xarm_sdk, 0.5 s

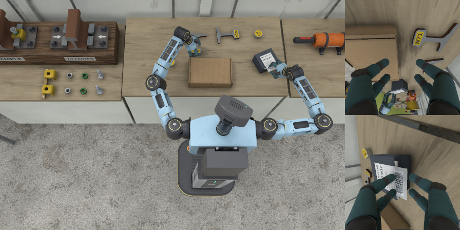R 514 -373 82, 55 24 -80, -73 -32 -60, 26, tips 19 -21 131, 19 21 131, -19 21 131, -19 -21 131. L 600 107 156, 8 -42 -90, 100 -1 9, 53, tips 18 35 131, 19 -35 131, -19 -35 131, -19 35 131. Base. Camera -330 225 1789, 30 1 -95, 1 -100 -1
right.set_servo_cartesian([513.5, -372.7, 82.2, -143.3, -0.2, -66.3])
right.set_gripper_position(196)
right.move_thumb(18.5, -21.3, 131.4)
right.move_index(18.6, 20.6, 131.0)
right.move_middle(-18.6, 21.1, 131.3)
right.move_ring(-18.6, -21.0, 131.2)
left.set_servo_cartesian([600.4, 106.7, 155.9, 174.2, 24.6, 86.7])
left.set_gripper_position(405)
left.move_thumb(18.4, 34.7, 131.2)
left.move_index(18.6, -34.7, 131.2)
left.move_middle(-18.6, -34.7, 130.8)
left.move_ring(-18.6, 34.7, 130.8)
base.move(0.0, 0.0, 0.0)

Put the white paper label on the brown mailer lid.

right.set_servo_cartesian([519.1, -370.4, 85.9, -129.8, 0.0, -66.3])
right.set_gripper_position(197)
right.move_index(18.6, 20.9, 131.1)
right.move_middle(-18.6, 21.4, 131.4)
left.set_servo_cartesian([600.5, 106.6, 155.8, 174.2, 24.6, 86.7])
left.set_gripper_position(404)
left.move_thumb(18.4, 34.7, 131.3)
left.move_index(18.6, -34.6, 131.3)
left.move_middle(-18.6, -34.4, 131.2)
left.move_ring(-18.6, 34.2, 130.8)
base.move(0.1, -0.1, 0.0)
